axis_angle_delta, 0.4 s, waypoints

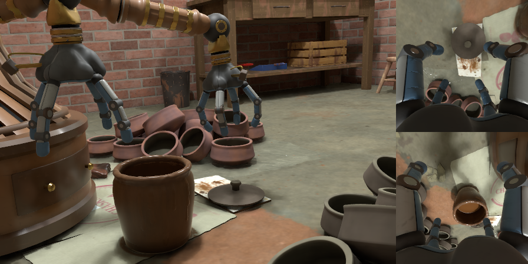R 449 -157 303, 0 0 -100, 0 100 0, 195, tips 0 -110 179, 109 0 179, 0 109 179, -109 0 179. L 651 306 230, 12 1 -99, 0 -100 -1, 128, tips 0 78 179, 69 0 179, 0 -69 179, -69 0 179. Camera 946 -834 469, -32 92 -22, 95 32 -5

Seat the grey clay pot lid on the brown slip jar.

right position: -1.6 -4.1 -0.1; rotation: -0.90 0.26 -0.35 0.3
left position: 1.3 -2.6 -8.7; rotation: 0.02 -1.00 0.01 2.9; gripper: 9.4; thumb: 0.0 -1.8 0.0; index: -1.9 0.0 0.0; middle: 0.0 1.9 0.0; ring: 1.9 0.0 0.0
